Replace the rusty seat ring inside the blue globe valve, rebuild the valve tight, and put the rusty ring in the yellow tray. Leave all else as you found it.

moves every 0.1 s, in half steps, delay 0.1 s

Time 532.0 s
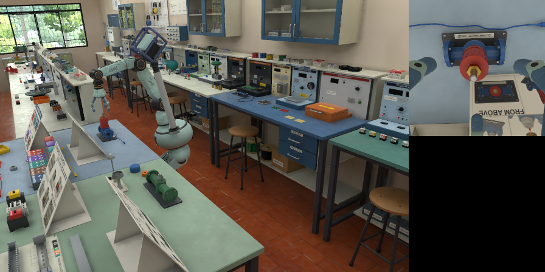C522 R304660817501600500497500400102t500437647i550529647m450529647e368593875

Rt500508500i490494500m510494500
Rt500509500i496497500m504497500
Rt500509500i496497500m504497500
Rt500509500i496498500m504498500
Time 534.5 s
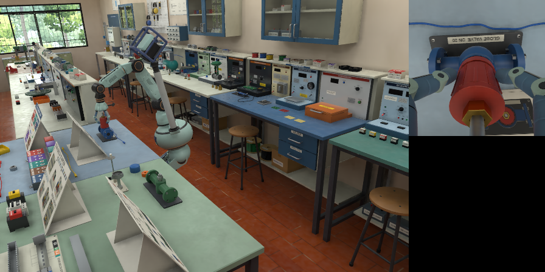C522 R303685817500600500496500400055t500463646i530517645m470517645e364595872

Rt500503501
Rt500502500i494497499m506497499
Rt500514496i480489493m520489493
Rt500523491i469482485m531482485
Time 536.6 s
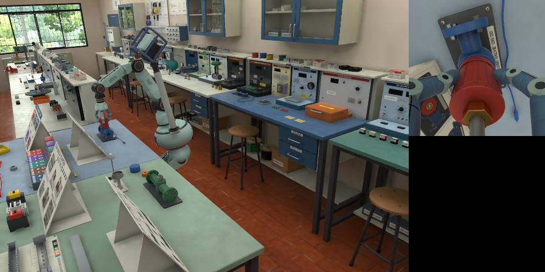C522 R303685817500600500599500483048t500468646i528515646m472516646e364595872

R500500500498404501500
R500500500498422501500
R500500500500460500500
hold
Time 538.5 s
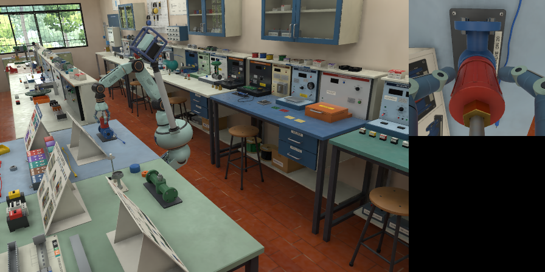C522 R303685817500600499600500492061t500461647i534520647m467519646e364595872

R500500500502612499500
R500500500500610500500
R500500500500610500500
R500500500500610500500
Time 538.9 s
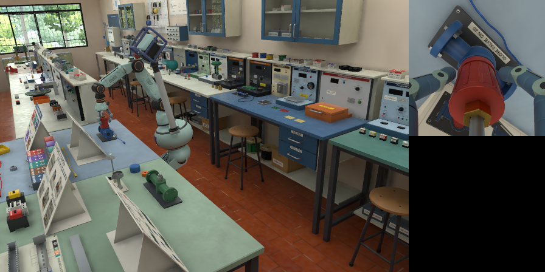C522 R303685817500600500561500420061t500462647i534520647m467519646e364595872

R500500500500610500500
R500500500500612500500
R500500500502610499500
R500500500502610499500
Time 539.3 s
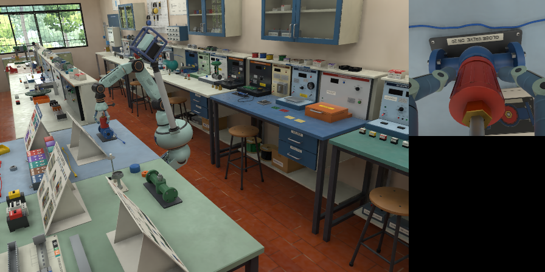C522 R303685817500600500482500402061t500462647i534520647m467519646e364595872

R500500500500612500500
R500500500500612500500
R500500500500612500500
R500500500500610500500
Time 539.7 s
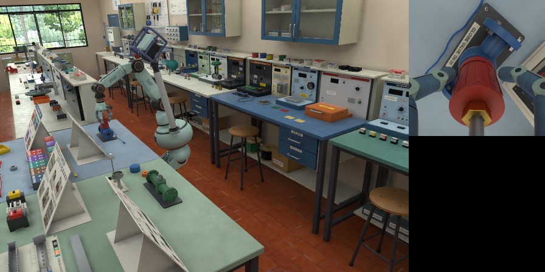C522 R303685817500600501414501448061t500462647i534520647m467519646e364596872

R500500500500610500500
R500500500500610500500
R500500500500610500500
R500500500500610500500
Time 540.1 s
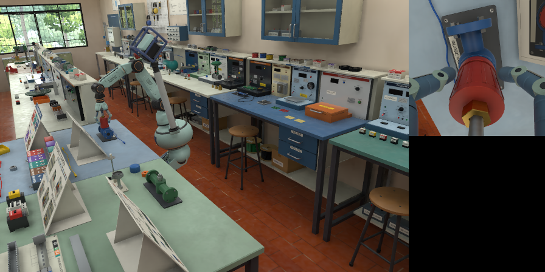C522 R303685817501600500404501528061t500462647i534520647m467519646e364596872

R500500500500612500500
R500500500500612500500
R500500500500610500500
R500500500500612500500
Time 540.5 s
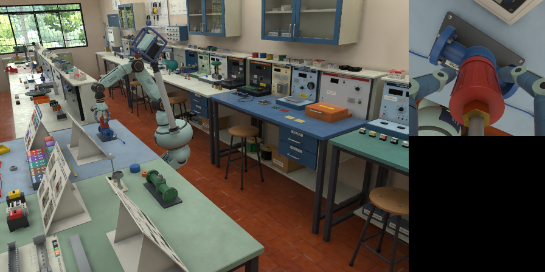C522 R303685817501600499457501591061t500462647i534520647m467519646e364595872

R500500500502610499500
R500500500502610499500
R500500500501606502500
R500500500501570502500
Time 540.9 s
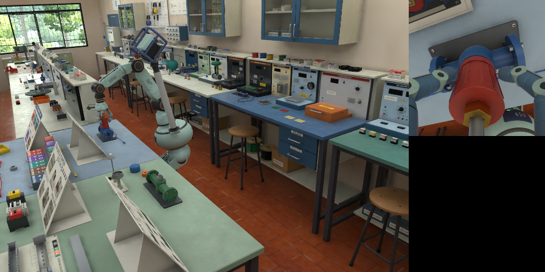C522 R303685817500600500538500593061t500462647i534520647m467519646e364595872

R500500500500526500500
R500500500
Rt500505500i496497500m504498501
Rt500506500i495497500
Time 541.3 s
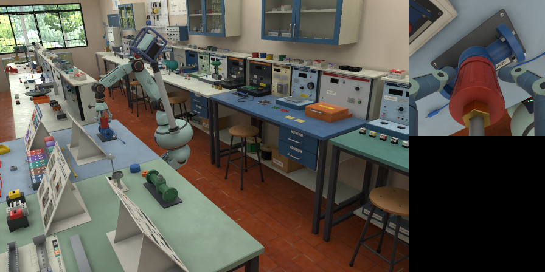C522 R303685817500600499557500582061t500462647i533520647m467519646e364595872

Rt500506500i495497500
Rt500505500i495497500m505497500
Rt500505498i495497498m506497498
Rt500513495i484491493m516491493
R500500500500494500500t500520492i476486488m524486488
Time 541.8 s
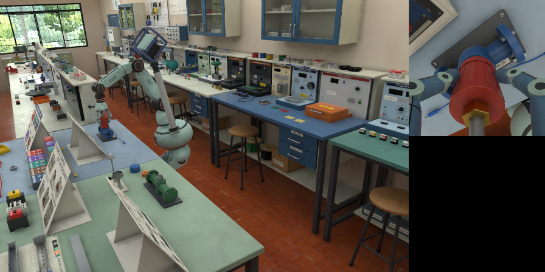C522 R303685817500600500556500583050t500467647i529517647m471517647e364595872

R500498500500458500500t500519493i478487490m523487490
R500498500500416500500i478487490
R500498500500394500500
R500498500500390500500
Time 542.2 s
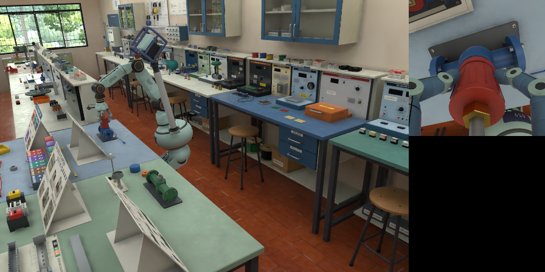C522 R303685817500600500517500598048t500468646i528516646m471516646e364595872

R501498502500390500500
R501498502500388500500
R500498500500388500500
R500498500500388500500
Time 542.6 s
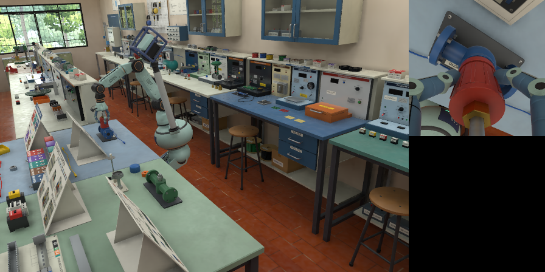C522 R303685817500600500439500579048t500468646i528516646m472516646e364595872

R500498500500388500500
R500498500500390500500
R500498500499388498500
R500498500499388498500
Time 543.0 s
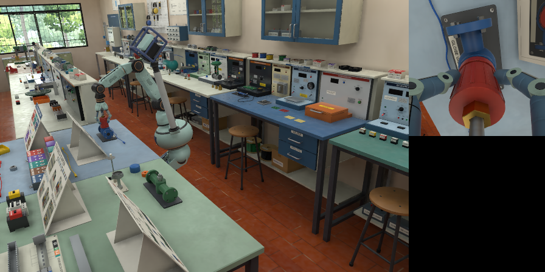C522 R304685817500600500400500507048t500468646i528516646m472516646e364595872

R500498500500390500500
R500498500498388501500
R500498500498388501500
R500498500500390500500
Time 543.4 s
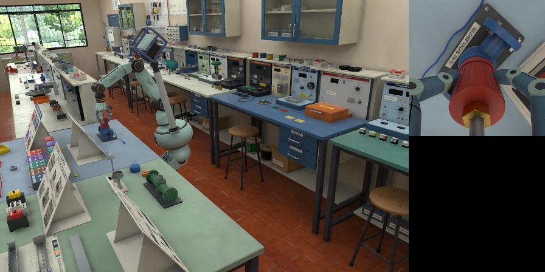C522 R304685817500600500428500430048t500468646i528516646m472516646e364595872

R500498500500390500500
R500498500500388500500
R500498500500388500500
R500498500500390500500
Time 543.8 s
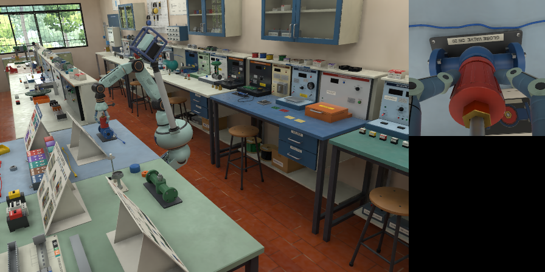C522 R303685817500600500503500400048t500468646i528516646m472516646e364595872

R500498500500390500500i479486490m523489490
R500498500500390500500
R500498500500388500500
R500498500500388500500
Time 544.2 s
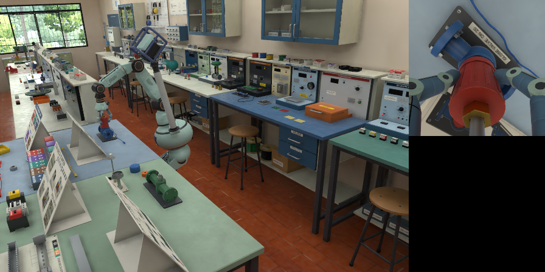C522 R303685817499600500576500435048t500468646i528516646m472516646e364595872

R500498500500388500500
R500498500500390500500
R500498500500388500500
R500498500500392500500
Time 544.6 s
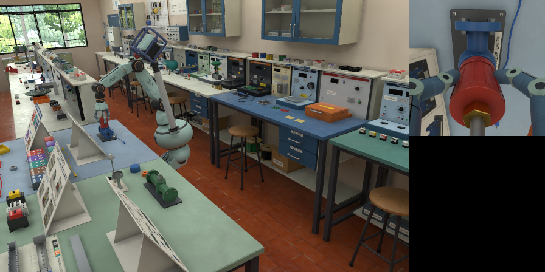C522 R303685817499600500599501514048t500468646i528516646m472516646e364595872

R500498500500432500500
R501498502500474500500
hold
hold
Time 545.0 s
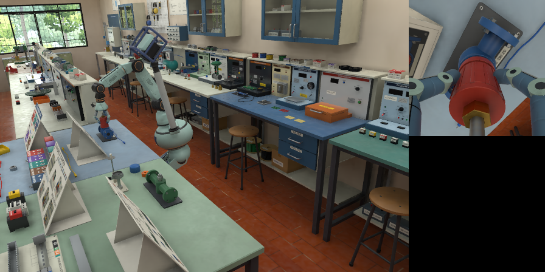C522 R303685817500600500585501553048t500468646i528516646m472516646e364595872

Rt500515495i482489493m518490493
Rt500506498i493496498m507496498
Rt500499500i501500500m499500500
R500498500t500497500i502501500m498502500
Rt500496500i504502500m496502500
Rt500495500i504503500m496503500
Rm497502500
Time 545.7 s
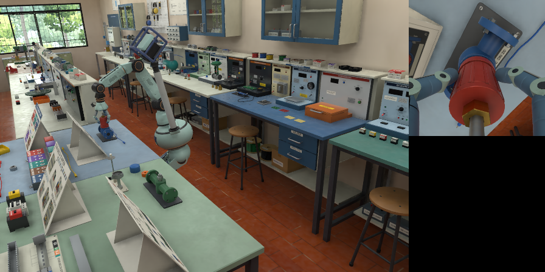C522 R303684817500600500585500552056t500464646i531518646m468518646e365595872

hold
R500500500500506500500
R500500500500542500500
R500500500500584500500
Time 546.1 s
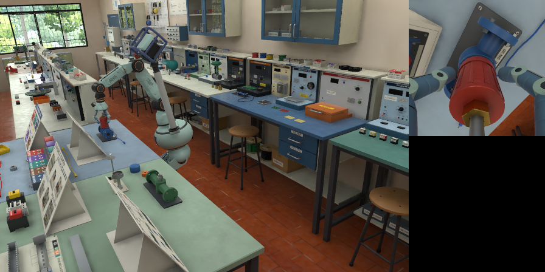C522 R303684817500600500588500547062t500461646i534519646m466520646e365595872

R500500500500606500500
R500500500500610500500
R500500500500612500500
R500500500500610500500
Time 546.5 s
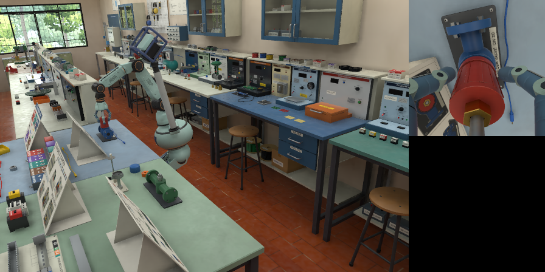C522 R303684817499600500592501461062t500461646i534520646m466520646e365595872

R500500500500610500500
R500500500500612500500
R500500500500612500500
R500500500499612498500
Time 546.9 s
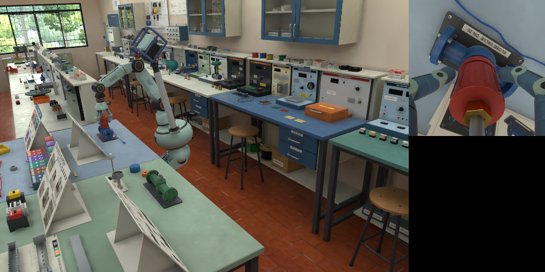C522 R303684817499600500543500410062t500461646i534520646m466520646e365595872

R500500500499612498500
R500500500502612499500
R500500500502610499500
R500500500500610500500
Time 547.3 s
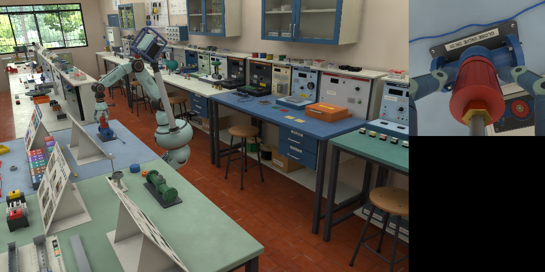C522 R303684817500600501461501408062t500461646i534520646m466520646e364595872

R500502500500610500500
R500500500500612500500
R500500500500612500500
R500500500500612500500
